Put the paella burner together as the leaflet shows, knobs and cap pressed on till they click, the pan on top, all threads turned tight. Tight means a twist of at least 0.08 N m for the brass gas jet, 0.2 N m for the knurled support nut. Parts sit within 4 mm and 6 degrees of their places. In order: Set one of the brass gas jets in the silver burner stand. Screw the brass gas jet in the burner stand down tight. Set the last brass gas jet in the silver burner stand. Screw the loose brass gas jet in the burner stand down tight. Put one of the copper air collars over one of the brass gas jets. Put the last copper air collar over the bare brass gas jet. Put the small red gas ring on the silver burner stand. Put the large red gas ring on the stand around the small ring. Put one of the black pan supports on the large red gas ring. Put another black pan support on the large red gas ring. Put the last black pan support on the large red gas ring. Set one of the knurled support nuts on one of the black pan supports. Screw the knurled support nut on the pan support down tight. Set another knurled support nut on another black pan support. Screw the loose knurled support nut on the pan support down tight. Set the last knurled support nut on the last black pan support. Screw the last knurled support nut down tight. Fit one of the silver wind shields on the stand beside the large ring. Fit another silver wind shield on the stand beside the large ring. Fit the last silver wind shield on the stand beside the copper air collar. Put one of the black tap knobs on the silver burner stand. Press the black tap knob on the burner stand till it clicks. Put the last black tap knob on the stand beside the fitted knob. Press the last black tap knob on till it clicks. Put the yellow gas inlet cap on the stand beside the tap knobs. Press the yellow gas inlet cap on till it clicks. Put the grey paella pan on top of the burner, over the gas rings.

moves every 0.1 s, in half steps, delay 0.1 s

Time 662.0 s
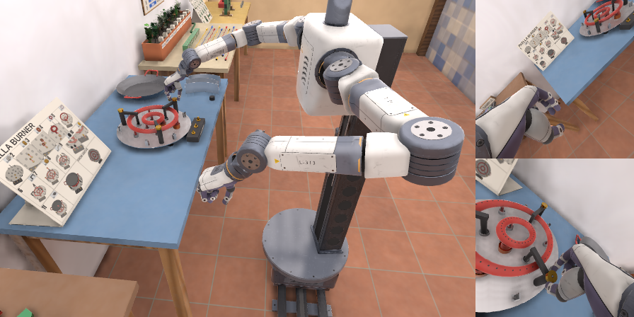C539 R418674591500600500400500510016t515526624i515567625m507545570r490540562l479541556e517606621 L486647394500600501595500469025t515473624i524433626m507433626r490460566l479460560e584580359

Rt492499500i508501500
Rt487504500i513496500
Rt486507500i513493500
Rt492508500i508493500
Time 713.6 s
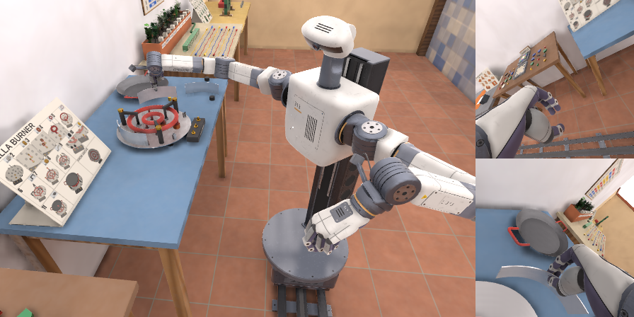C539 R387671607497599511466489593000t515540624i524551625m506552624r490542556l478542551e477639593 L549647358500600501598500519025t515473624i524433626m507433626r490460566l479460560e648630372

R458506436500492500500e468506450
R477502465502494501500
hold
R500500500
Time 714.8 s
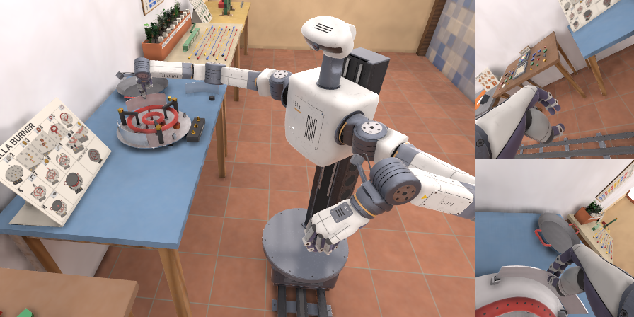C539 R379675596498600507463492592000t515540624i524551625m506552624r490542556l478542551e471640585 L549647358500600501598500519025t515473624i524433626m507433626r490460566l479460560e648630372

R500508500
R500508500
R502508501
R502510501
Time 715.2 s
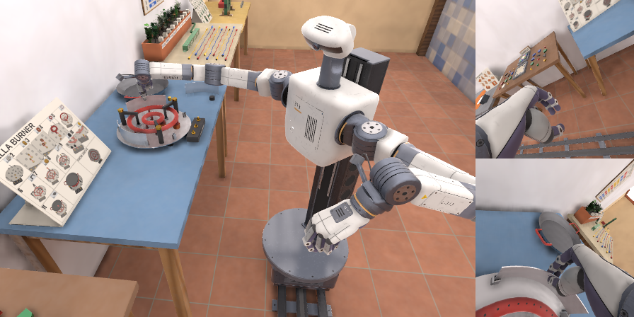C539 R379676596498600508463492593000t515540624i524551625m506552624r490542556l478542551e471641585 L549647358500600501598500519025t515473624i524433626m507433626r490460566l479460560e648630372

R500510500
R500510500
R500510500t501515495i497491497m500495498r500501500
R500510500
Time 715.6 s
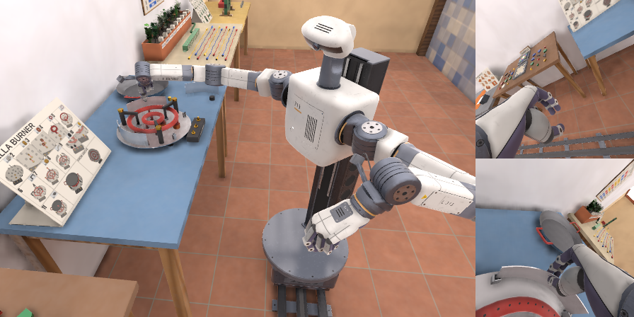C539 R380678596498600508463492593000t515540624i524551625m506552624r490542556l478542551e472642585 L549647358500600501598500519025t515473624i524433626m507433626r490460566l479460560e648630372

R500510500
R500512500
R500512500
R500510500
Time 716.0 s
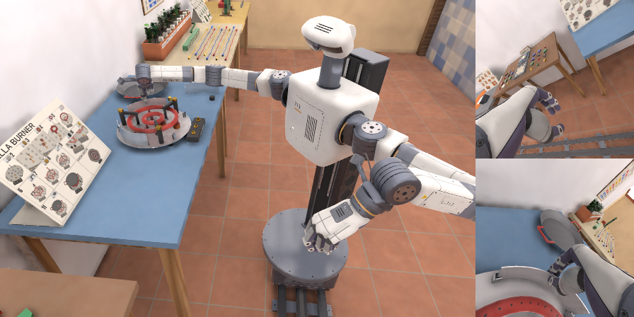C539 R379681596498600508463492593000t514540624i523551626m506552625r490543556l478542551e472643585 L549647358500600501598500519025t515473624i524433626m507433626r490460566l479460560e648630372

R500508500
R500500500
hold
hold
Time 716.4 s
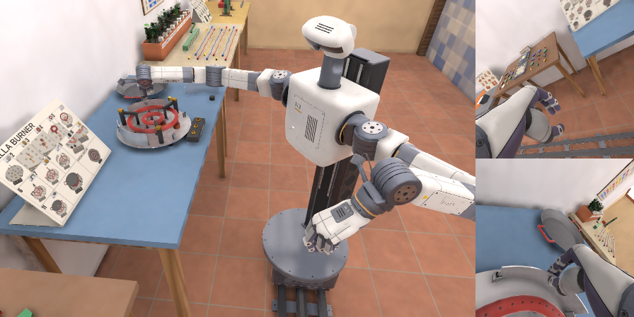C539 R379681596498600508463492593000t514540624i523551626m506553625r490543556l478542551e472643585 L549647358500600501598500519025t515473624i524433626m507433626r490460566l479460560e648630372

hold
hold
hold
Rt502514494
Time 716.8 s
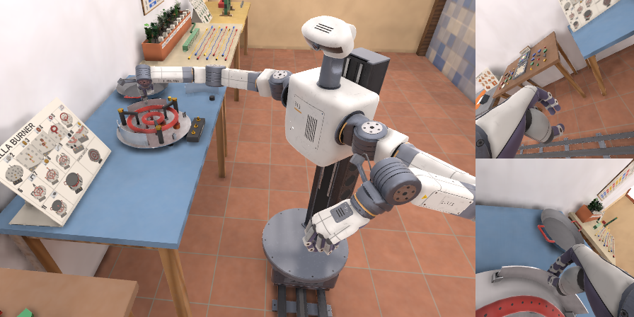C539 R379681596498600508463492593000t514540624i523551626m506553625r490543556l478542551e472643585 L549647358500600501598500519025t515473624i524433626m507433626r490460566l479460560e648630372

Rt501507498i499496499m500497499
Rt500499500i500501500m500501500
Rt500498500i500502500m500502500
Rt500496500i500507501m500505500
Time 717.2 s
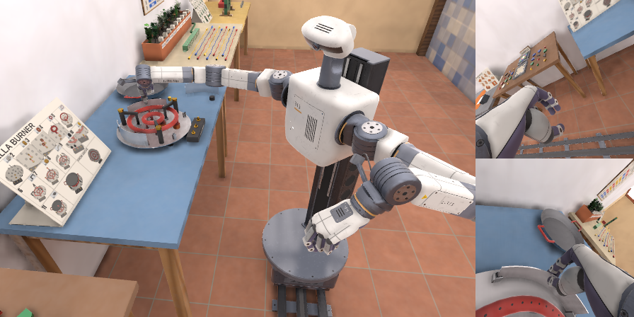C539 R380681596498600508463492593000t514537624i523551626m506553625r490543556l478542551e472643585 L549647358500600501598500519025t515473624i524433626m507433626r490460566l479460560e648630372

Rt500492500i500515501m500509500r500499502l500499502
Rt501492500i501517500r500497504l500499503
Rt501496500i501511499r500498506l501498506
Rt501500500i501501498r500500504l500499504
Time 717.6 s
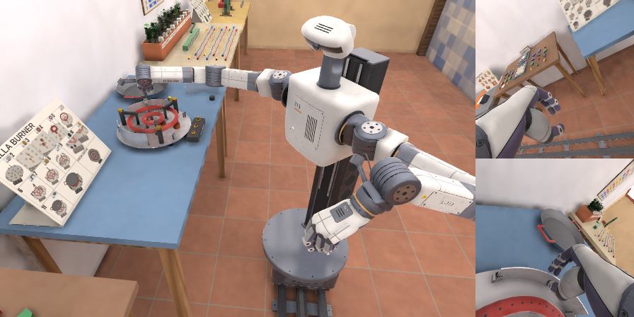C539 R379681596498600508463492593019t515530624i523566626m506562625r490540561l478540555e472643585 L549647358500600501598500519025t515473624i524433626m507433626r490460566l479460560e648630372

Rr500500503l500500502
Rt500501500r500500502l500500502
Ri500499500r500500502
Rr500500502
Rr500500502l501500502
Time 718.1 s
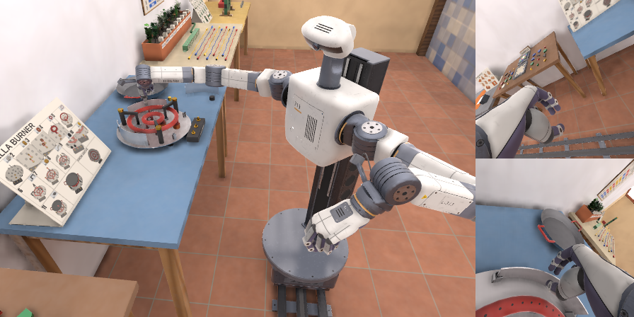C539 R379681596498600508463492593017t515531624i524563625m506562625r490541565l479540559e472643585 L549647358500600501598500519025t515473624i524433626m507433626r490460566l479460560e648630372

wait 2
R509474492500492500500l500499501
R519450485500482500500
R532444474498472499500
R541458466498466499500
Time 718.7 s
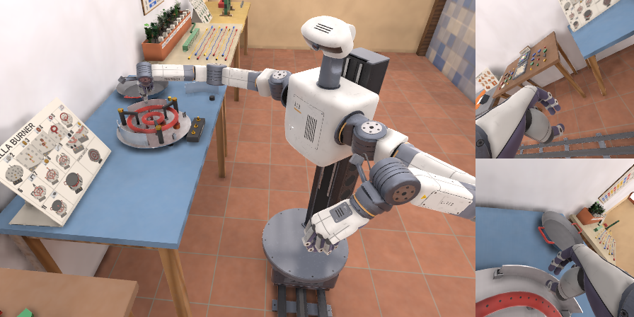C539 R382675594497600508456492589017t515531624i524563625m506562625r490541566l478539560e475641591 L549647358500600501598500519025t515473624i524433626m507433626r490460566l479460560e648630372

R542472462498462499500
R542480462498462499500
R542484462497462498500
R543484460497462498500
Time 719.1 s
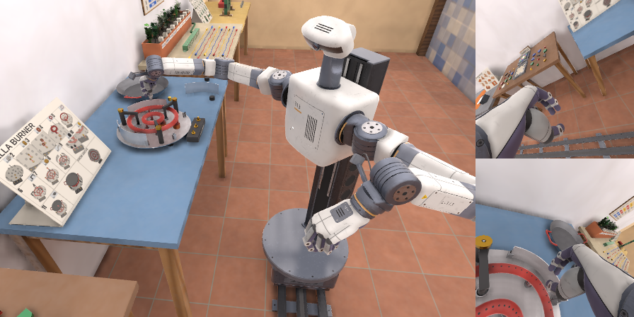C539 R391669585496600506432493573017t515531624i524563625m506562625r490541566l478539560e484638601 L549647358500600501598500519025t515473624i524433626m507433626r490460566l479460560e648630372

R543482460498462499500
R542482462498462499500
R543484463498462499500
R543484463497460498500
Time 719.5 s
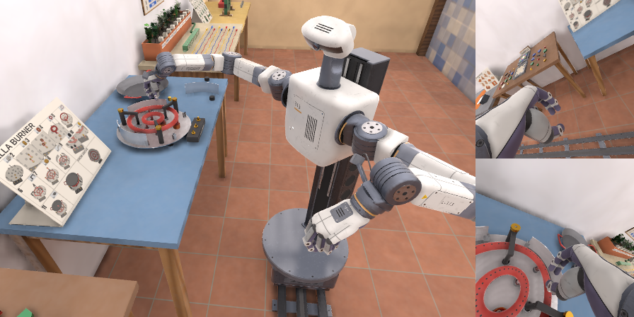C539 R399666578496600505416494555017t515531624i524563625m506562625r490541566l478539560e492634608 L549647358500600501598500519025t515473624i524433626m507433626r490460566l479460560e648630372

R542482462497460498500
R542482462498462499500
R542482462498462499500
R542482462500462497500
